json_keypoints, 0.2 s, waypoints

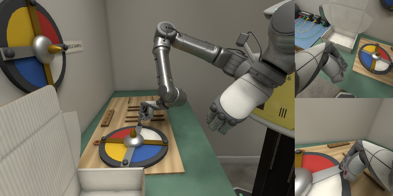R 581 -291 55, 49 -7 -87, 33 -91 26, 0, tips 22 47 87, 19 49 134, 6 47 80, -11 44 72. L 484 124 244, -7 -59 -80, -89 -33 32, 0, tips 22 -48 87, 19 -52 135, 6 -47 80, -11 -43 72. Base. Camera 747 447 452, -26 -90 -34, -96 29 -4
{"right": {"points": [521.9, -282.9, 159.6, 577.6, -282.0, 52.8, 584.2, -300.2, 58.0], "thumb": [22.4, 47.0, 86.9], "index": [19.0, 49.3, 133.5], "middle": [6.4, 46.8, 80.1], "ring": [-10.6, 43.6, 71.8]}, "left": {"points": [491.8, 195.6, 339.8, 474.9, 121.0, 246.7, 492.7, 127.6, 240.4], "thumb": [22.5, -47.5, 86.7], "index": [18.9, -52.0, 134.6], "middle": [6.4, -46.8, 80.3], "ring": [-10.8, -43.4, 71.8]}, "base": [0.0, 0.0, 0.000]}

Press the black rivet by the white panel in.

{"right": {"points": [525.9, -284.0, 158.0, 579.5, -281.9, 50.1, 586.2, -300.1, 54.9], "thumb": [22.8, 47.6, 86.9], "index": [18.1, 53.1, 134.5], "middle": [6.8, 46.6, 80.3], "ring": [-10.6, 43.6, 71.7]}, "left": {"points": [494.6, 194.5, 339.3, 477.5, 120.0, 246.2, 495.2, 126.6, 239.8], "thumb": [22.5, -48.3, 87.0], "index": [18.8, -52.0, 134.9], "middle": [6.4, -46.8, 80.2], "ring": [-10.9, -43.5, 71.9]}}
